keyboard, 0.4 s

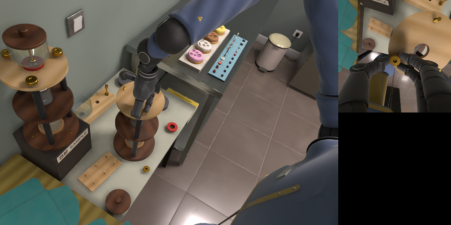R 32 720 574, 0 100 -1, 30 1 95, 20, tips 0 -23 177, 15 21 178, -15 18 178. Camera 1816, 14 77 62, 98 -18 0

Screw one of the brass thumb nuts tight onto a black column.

> a2 e43 x15
